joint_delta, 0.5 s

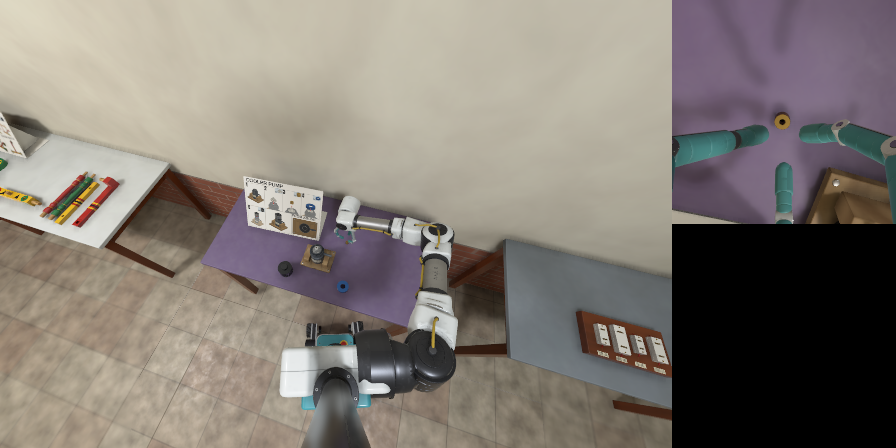R joints 73 27 -102 91 74 -72 -82, 580 -81 76, -1 0 -100, -86 52 1, 30, tips 0 -21 199, 19 11 200, -19 11 200. Torso joints 488. Base. Camera 43 -9 1215, 48 -1 -88, -3 -100 0

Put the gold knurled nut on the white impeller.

R490490472474491538377500t500500500i500500500m500500500 B500500500
